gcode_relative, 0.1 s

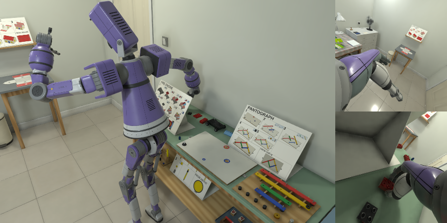R 135 -598 7, 0 0 -100, 94 35 0, 26, tips 15 27 124, 23 68 125, 7 68 125, -10 41 62. L 531 226 581, 41 -64 -65, -81 -58 6, 96, tips 15 12 123, 21 -106 124, 4 -106 125, -13 -107 122. Base. Camera -1019 787 981, 60 -63 -48, -73 -69 -1

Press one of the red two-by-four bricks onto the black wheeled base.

T1 G91 G1 X0.0 Y0.0 Z0.0 A0.0 B0.0 C0.0 S11.5
T1 M100 (index) 0.5 -1.0 0.5
T1 M100 (ring) 0.0 0.0 -1.6
